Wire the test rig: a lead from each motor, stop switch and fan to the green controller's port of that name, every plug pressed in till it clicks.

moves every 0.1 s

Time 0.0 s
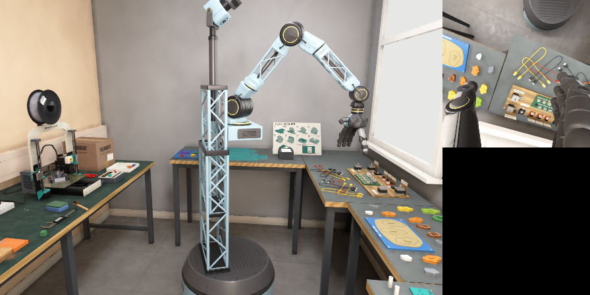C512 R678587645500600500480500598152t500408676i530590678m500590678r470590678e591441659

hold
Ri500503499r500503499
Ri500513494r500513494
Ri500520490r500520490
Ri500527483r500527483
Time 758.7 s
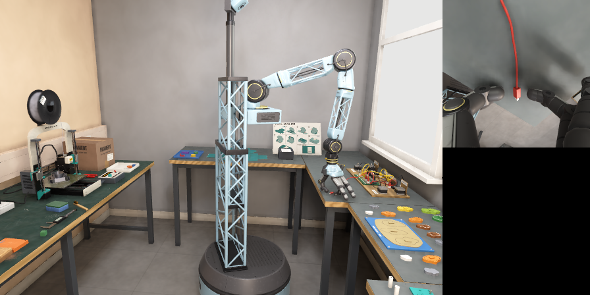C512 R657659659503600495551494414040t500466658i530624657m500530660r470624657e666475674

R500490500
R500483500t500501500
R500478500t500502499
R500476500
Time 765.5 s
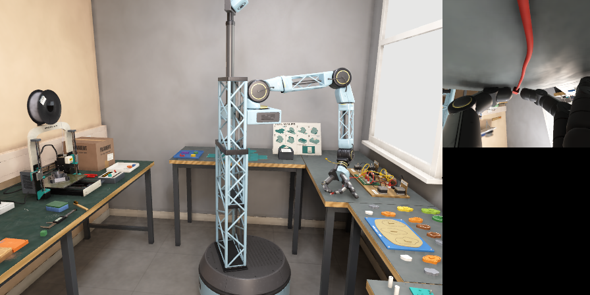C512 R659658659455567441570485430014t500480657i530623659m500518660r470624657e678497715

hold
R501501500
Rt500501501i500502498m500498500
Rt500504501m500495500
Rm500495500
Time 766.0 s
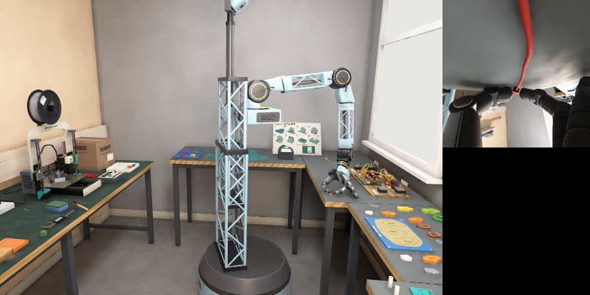C512 R660658659455567440570485430009t500482658i530622659m500515660r470624657e678497715

Rt500504500m500495500
Rt500501500m500498500
Rt500505497i500501499m500489494r500498502
Rt500511493i500497502m500479486r500495505
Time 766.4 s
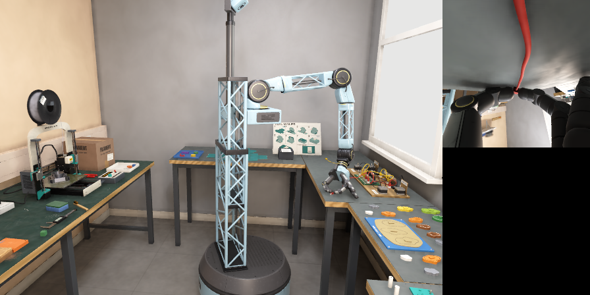C512 R660658659455567440570485430006t500484657i530621660m500513660r470624658e678497715

Rt500517489i500494505m500472479r500492506
Rt500516490i500492506m500474481r500492506
Rt500517489i500493505m500472480r500492506
R500500500i500493505r500492505
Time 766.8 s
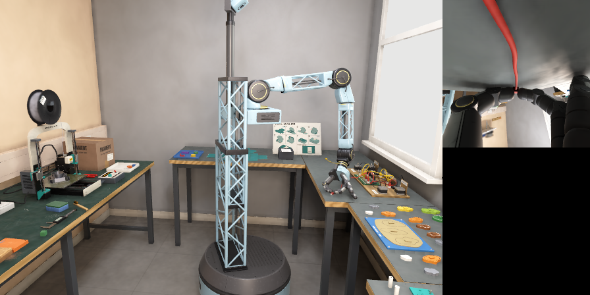C512 R660658659456567440570484430004t500484657i530614666m500512660r470613666e678497716

R499497501i500494505r500492505
R498493501r500492505
R499488500r500492505
R499484500t500516490i500498501m500474481r500492505
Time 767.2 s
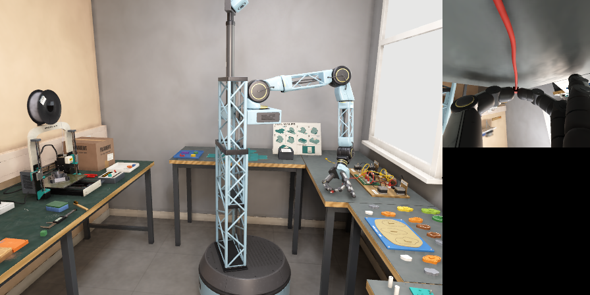C512 R660654659455567440570484430004t500484657i530609670m500512660r470603672e677495716

R500488500t500513493i500496502m500479486r500491504
Rt500510495i500494504m500484490r500491504
Rt500508496i500493504m500486492
Ri500496502r500496502
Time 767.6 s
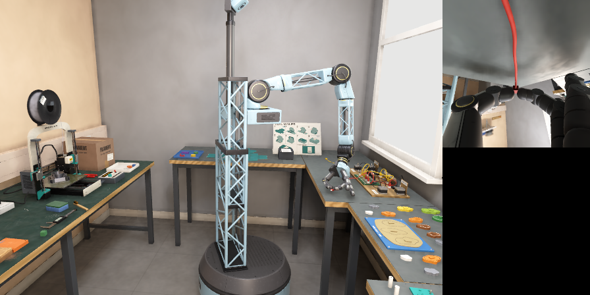C512 R660652659455567440570485430004t500484658i530602674m500512660r470594677e677492716

Ri500501499r500499500
Ri500500499
R500501500
R500508500i500497501m500487492r500501500
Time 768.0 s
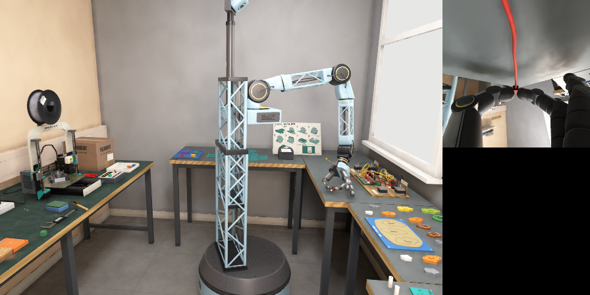C512 R660652659455566440570485430004t500484658i530600674m500512660r470593677e677492716

R500514500i500495502r500501500
R500514500i500494503
R500510500t500506496i500497502m500490494
R500508500t500502499i500499501m500496498
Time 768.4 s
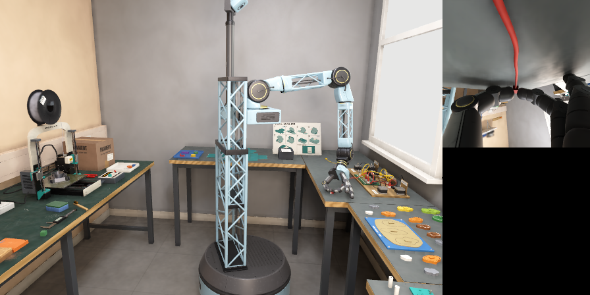C512 R660657659456566439569482430004t500484658i530601674m500512660r470594677e677496718

Rt500499500i500499500m500501500
Ri500499500
R500504499503499503500t500498500
Rm500502500
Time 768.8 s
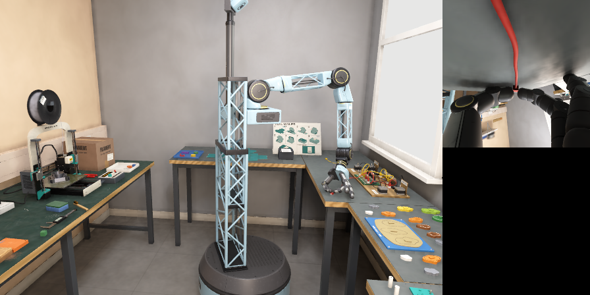C512 R659657659457566439569480430006t500483658i530600673m500512660r470594677e677497720

Rt500496500m500504500
Rt500496500i500504498m500506500r500510495
Rt500497500i500513493r500519490
Rt500499500i500517490r500520488
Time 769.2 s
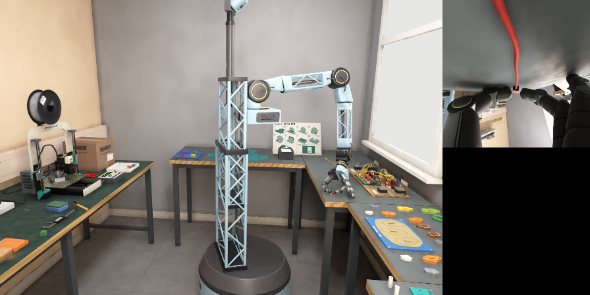C512 R660657659457567439569481431015t500480658i530609669m500518660r470608670e677497720

Ri500522484m500501500r500516489
R502501500503502503500i500517486r500512490
R503501501504503503500i500508493r500509493
R502501500503502502500i500500499r500506495
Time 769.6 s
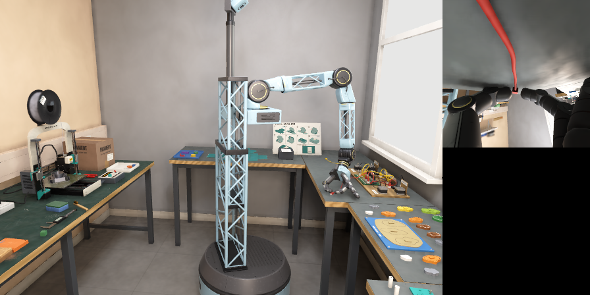C512 R661658659453567443568487428015t500480658i530626655m500518660r470623658e678497714

hold
hold
R499501500i500503497
R498502500
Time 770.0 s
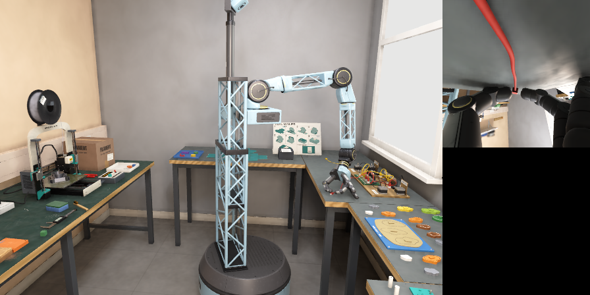C512 R660658659453568443568487428015t500480657i530622659m500518660r470624657e678497713

R498502501500500501500e500501495
Rt500503501i500502498m500496500e500501495
Rt500504501m500495500
Rm500495500
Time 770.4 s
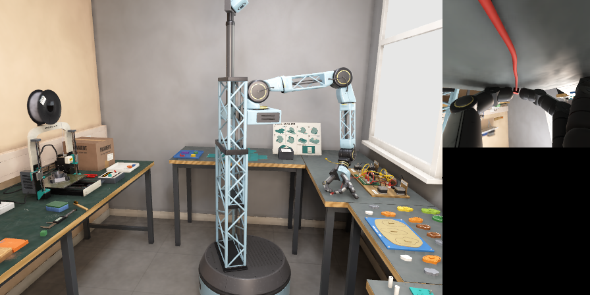C512 R660658660453567443568487428008t500483658i530623658m500515660r470624657e678497712

Rt500504501m500495500
Rt500503500m500495500
Rt500499500m500499499
Rt500505496i500499500m500489493r500497503
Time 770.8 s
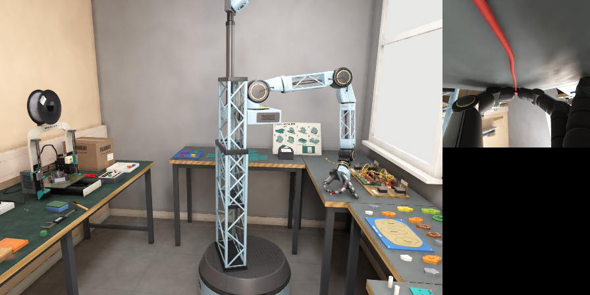C512 R660658659453567443568487428004t500485658i530623659m500512661r470624657e678497712

Rt500511492i500496503m500479485r500493506
Rt500517489i500493506m500473480r500493506
Ri500491508r500492506
Rt500518488i500490508m500471480r500492506
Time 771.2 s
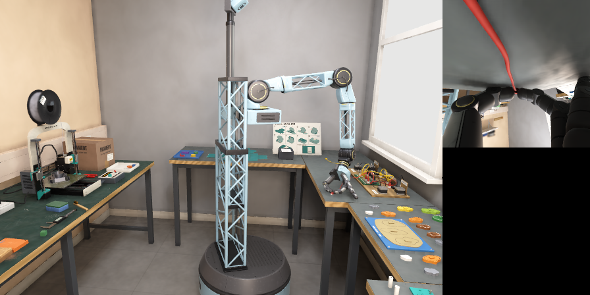C512 R660658659453567443568486428004t500484658i530620661m500512660r470616664e678497712

Ri500489508r500492506
R499500500i500490507r500492505
R498497500t500519487r500492505
R498492500i500492506r500492505
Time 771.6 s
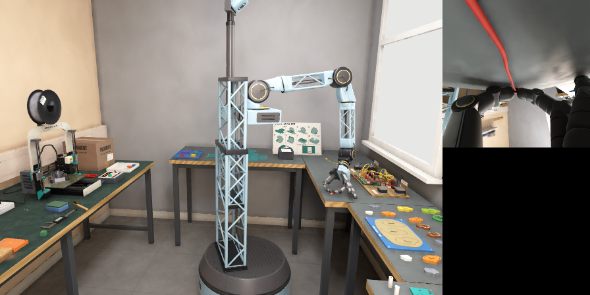C512 R660657659453567443568487428004t500484659i530615665m500511660r470606671e677496713

R499485500i500492505r500492504
R500485499t500518488i500492505m500474482r500494503
Rt500515490i500492505m500479486r500494503
Rt500511493i500492505m500484490r500492504
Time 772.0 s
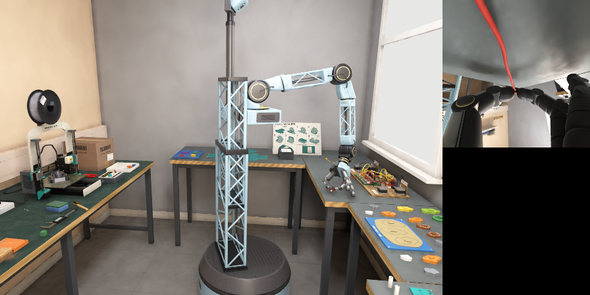C512 R660652659452567443568488428004t500484659i530605672m500511660r470598675e677491712

Rt500509494i500492505m500486492r500494503
Rr500497501
Ri500498501
hold
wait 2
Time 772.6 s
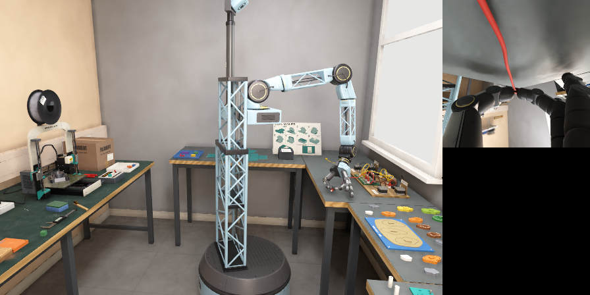C512 R660653659452567443568488428004t500484659i530599675m500511661r470593677e677492712

R496499486500505500500
R492500472500510500500
R492501467500512500500t500511493m500485491r500501499
R495502472500511500500t500510493m500487492e498504462
